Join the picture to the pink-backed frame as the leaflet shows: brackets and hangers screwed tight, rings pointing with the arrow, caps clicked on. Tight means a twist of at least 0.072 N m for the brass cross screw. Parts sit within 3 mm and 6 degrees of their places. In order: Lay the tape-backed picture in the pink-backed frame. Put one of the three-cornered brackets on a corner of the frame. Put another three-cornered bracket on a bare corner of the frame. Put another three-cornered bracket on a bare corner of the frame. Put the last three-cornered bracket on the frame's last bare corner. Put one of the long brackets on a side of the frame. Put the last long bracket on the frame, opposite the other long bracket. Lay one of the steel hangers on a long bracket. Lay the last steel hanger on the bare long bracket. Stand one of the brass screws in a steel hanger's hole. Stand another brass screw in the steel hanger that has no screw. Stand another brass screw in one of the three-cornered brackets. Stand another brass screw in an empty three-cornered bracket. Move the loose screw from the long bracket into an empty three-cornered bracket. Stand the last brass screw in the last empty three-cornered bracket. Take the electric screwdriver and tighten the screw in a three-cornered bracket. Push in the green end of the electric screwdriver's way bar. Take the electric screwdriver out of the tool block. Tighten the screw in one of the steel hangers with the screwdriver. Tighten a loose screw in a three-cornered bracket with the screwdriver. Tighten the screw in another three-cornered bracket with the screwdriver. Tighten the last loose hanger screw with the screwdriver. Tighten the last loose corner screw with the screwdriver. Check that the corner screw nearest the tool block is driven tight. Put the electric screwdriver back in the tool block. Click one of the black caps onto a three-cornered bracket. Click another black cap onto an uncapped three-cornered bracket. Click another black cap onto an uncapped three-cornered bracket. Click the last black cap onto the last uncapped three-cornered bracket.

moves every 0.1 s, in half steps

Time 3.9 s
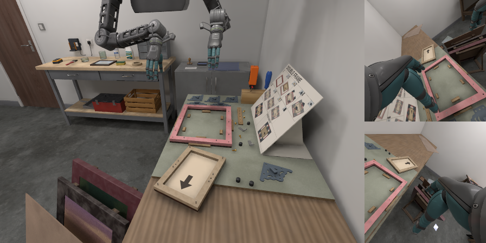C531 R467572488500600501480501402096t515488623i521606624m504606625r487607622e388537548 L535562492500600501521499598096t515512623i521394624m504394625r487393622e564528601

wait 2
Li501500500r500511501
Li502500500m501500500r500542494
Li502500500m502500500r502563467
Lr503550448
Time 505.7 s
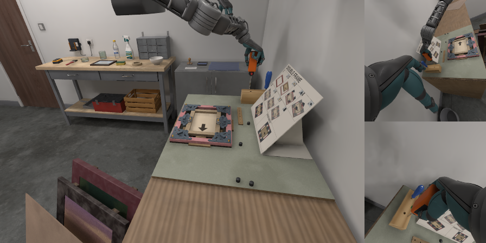C531 R595575521501600500596499473036t515521624i524571625m507572625r490542556e521510453 L567524602499600500461500592096t515513623i524396625m507393625r490460566e482458663

R420518441502532501500
R412522438503536499500e465530438
R407526434501538498500e461530440
R408526433500538500500e457530446
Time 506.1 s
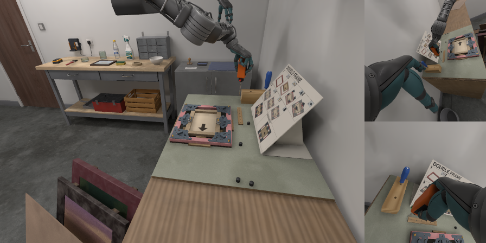C531 R577580508502600502586499450036t515521624i524571625m507572625r490542556e514516440 L567524602499600500461500592096t515513623i524396625m507393625r490460566e482458663

R415528437502536501500e457530454
R425528447502530501500
R448526462500520500500
R469524479499512502500
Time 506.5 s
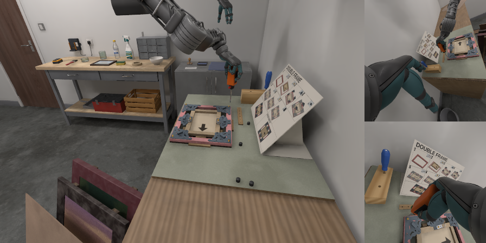C531 R563585498502600502576500435036t515521624i524571625m507572625r490542556e505522432 L567524602499600500461500592096t515513623i524396625m507393625r490460566e482458663

R488514492t504533489m498482493r500501500
R497504498
hold
hold
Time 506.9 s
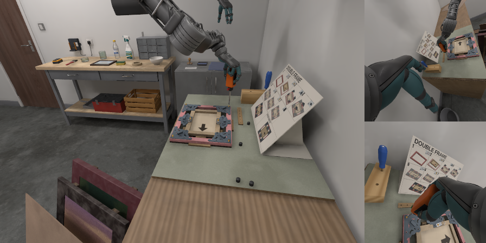C531 R562587497501600502575500434036t515521624i523571625m505571625r490543556e504523431 L567524602499600500461500592096t515513623i524396625m507393625r490460566e482458663

R500498500
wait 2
R500500500
R500502500
R500504500
R502506501
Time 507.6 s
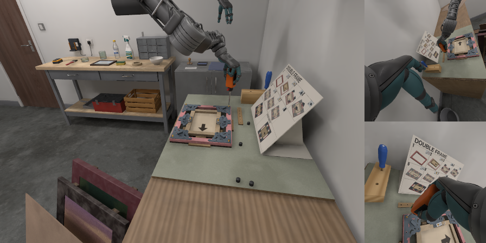C531 R562588497501600502575500434036t515521624i523571625m505571625r490543556e504523432 L567524602499600500461500592096t515513623i524396625m507393625r490460566e482458663

R502508501
R500508500498500499500
R500506500t502533489
R500504500
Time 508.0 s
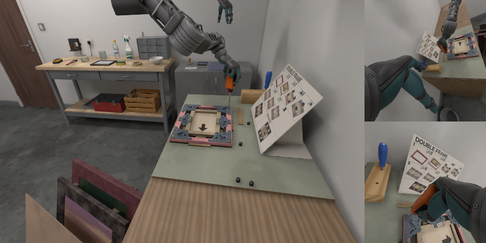C531 R562589497502600501575499434036t515521624i523571625m505571625r490543556e504524432 L567524602499600500461500592096t515513623i524396625m507393625r490460566e482458663

R500498500
R499498497
hold
hold
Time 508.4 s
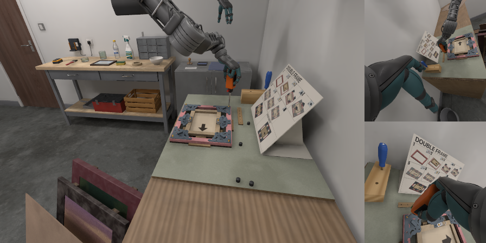C531 R562589497502600501575499434036t515521624i523571625m505571625r490543556e504524432 L567524602499600500461500592096t515513623i524396625m507393625r490460566e482458663

R500498500
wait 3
R500502500
R500508500
R498512499
R498512499
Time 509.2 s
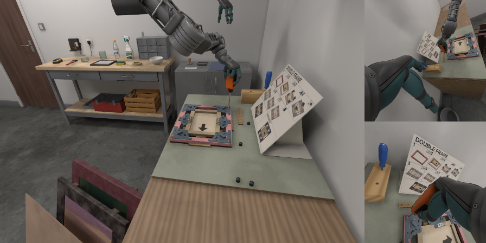C531 R562589498502600501575499434036t515520624i523571625m505571625r490543556e504524432 L568524602499600500461500592096t515513623i524396625m507393625r490460566e482458663

R498512499499502502500
hold
R497510498
R495510494500502500500
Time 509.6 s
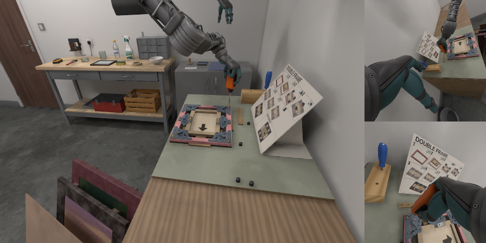C531 R562589498502600501574500433036t515520624i523571625m505571625r490543556e504524433 L568524602499600500461500592096t515513623i524396625m507393625r490460566e482458663

hold
hold
hold
hold
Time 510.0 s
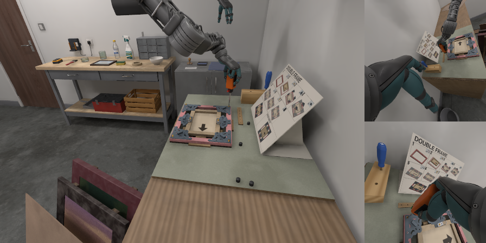C531 R562590497502600502574500433036t515520624i523571625m505571625r490543556e503524432 L568524602499600500461500592096t515513623i524396625m507393625r490460566e482458663

R498510499499502502500
hold
hold
R494510498498502499500t502533490
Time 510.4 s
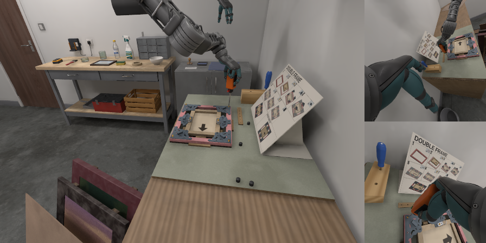C531 R562590497502600502573500432036t515520624i523571625m505571625r490543556e503524433 L568524602499600500461500592096t515513623i524396625m507393625r490460566e482458663

hold
hold
R498510499499502502500
hold
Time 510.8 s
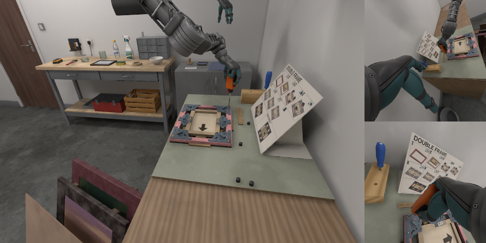C531 R562590498502600502572500431036t514520624i523571625m505571625r490543556e503524433 L568524602499600500461500592096t515513623i524396625m507393625r490460566e482458663

R497510498
hold
R496512495500502500500
hold
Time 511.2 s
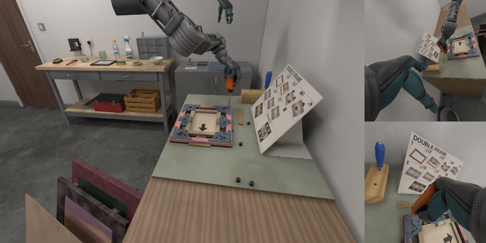C531 R562590497502600502572500431035t514520624i523571625m505571625r490543556e503525433 L568524602499600500461500592096t515513623i524396625m507393625r490460566e482458663

R497510498499502502500
hold
hold
R497512498
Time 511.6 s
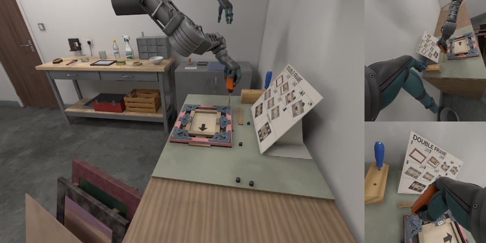C531 R562590497502600502572500430036t514520624i523571625m505571625r490543556e503525434 L568524602499600500461500592096t515513623i524396625m507393625r490460566e482458663

R497510498499502502500
R497510498
hold
R494510498498502499500
